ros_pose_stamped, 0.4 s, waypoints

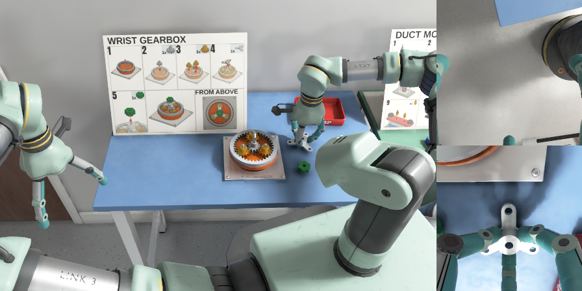R 495 -199 27, 0 0 -100, 68 -74 1, 22, tips 0 -19 146, 16 9 146, -17 10 146. L 398 445 177, 0 0 -100, 0 -100 0, 142, tips 0 82 147, 71 -41 147, -71 -41 147. Camera -145 262 803, 65 -20 -73, -31 -95 -1
right_pose: {position: {x: 0.4952, y: -0.1986, z: 0.0271}, orientation: {x: 0.931, y: 0.364, z: 0.001, w: 0.003}}
right_gripper: {position: 0.0221}
right_thumb: {thumb_x: 0.0000, thumb_y: -0.0189, thumb_z: 0.1460}
right_index: {index_x: 0.0162, index_y: 0.0092, index_z: 0.1463}
right_middle: {middle_x: -0.0172, middle_y: 0.0095, middle_z: 0.1461}
left_pose: {position: {x: 0.3981, y: 0.4453, z: 0.1773}, orientation: {x: 1.000, y: 0.001, z: -0.001, w: 0.001}}
left_gripper: {position: 0.1421}
left_thumb: {thumb_x: 0.0000, thumb_y: 0.0820, thumb_z: 0.1466}
left_index: {index_x: 0.0711, index_y: -0.0410, index_z: 0.1465}
left_middle: {middle_x: -0.0711, middle_y: -0.0410, middle_z: 0.1465}

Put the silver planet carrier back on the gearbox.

right_pose: {position: {x: 0.4957, y: -0.1819, z: 0.1028}, orientation: {x: 0.896, y: 0.445, z: 0.002, w: 0.000}}
right_gripper: {position: 0.0076}
right_thumb: {thumb_x: 0.0000, thumb_y: -0.0047, thumb_z: 0.1397}
right_index: {index_x: -0.0016, index_y: -0.0007, index_z: 0.1356}
right_middle: {middle_x: 0.0010, middle_y: -0.0008, middle_z: 0.1356}
left_pose: {position: {x: 0.3985, y: 0.4453, z: 0.1771}, orientation: {x: 1.000, y: 0.000, z: -0.001, w: 0.001}}
